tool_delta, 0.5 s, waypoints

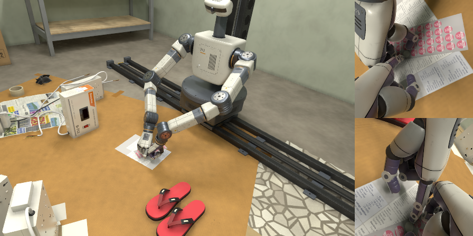R -107 959 1046, -1 100 -5, -20 -5 -98, 28, tips 16 17 106, 16 76 108, 7 43 74, -10 40 66, -21 39 60. L -25 936 991, 35 92 -18, 82 -40 -41, 0, tips 33 -78 95, 26 -143 98, 5 -40 64, -10 -38 59, -22 -38 55. Base. Camera 962, 4 55 84, 100 -7 0

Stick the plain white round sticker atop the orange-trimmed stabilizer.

R500500501500500501501t500500500i500500500m500500500r500500499l501500499 L501502507498500500501t500500499i500504503m500501500r500501500l500500500 B500500500
